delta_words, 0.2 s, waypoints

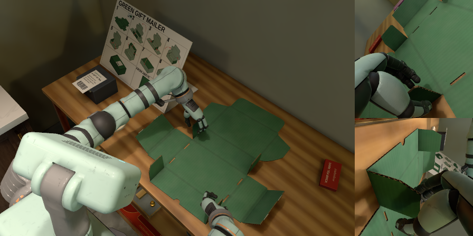R 113 987 498, 46 71 54, -73 -5 68, 31, tips 13 18 104, 18 61 105, 3 61 106. L 48 986 797, 1 100 0, -80 1 59, 31, tips 13 -17 104, 18 -61 105, 4 -61 105. Base. Camera 1865, -1 76 65, 100 1 0

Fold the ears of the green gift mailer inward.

R right 0 tipaway 0 close 10t500505500i500495500m500494500 L right 0 close 8t500496500i500504500m500504500 B500500500
